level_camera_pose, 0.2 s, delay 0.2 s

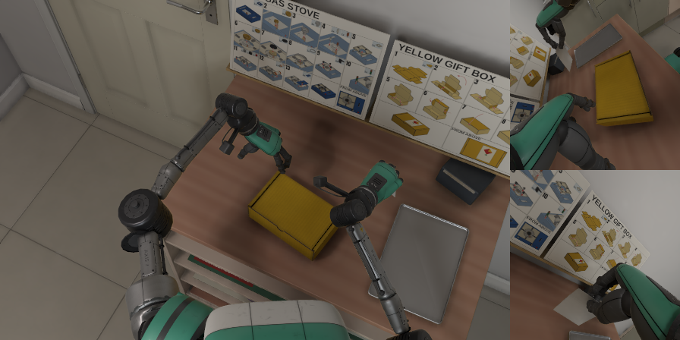R 302 1251 685, 34 86 37, 57 -51 65, 0, tips 15 40 124, 24 51 125, 7 51 125, -10 42 56, -22 42 51. L 0 1296 762, -13 99 3, -96 -13 25, 96, tips 15 12 123, 24 -106 124, 6 -106 125, -10 -40 66, -22 -39 59. Base. Camera 1437, -1 87 49, 100 2 0
R576813421534586537557449565000t500500500i500500500m500500500r500500500l500500500 L500824441487599503404487525096t500500500i500500500m500500500r500500500l500500500 B500500500

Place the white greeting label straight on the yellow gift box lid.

R552813419533587538555450567000t501508497i499495498m499495497r500499500l501499501 Li500501501
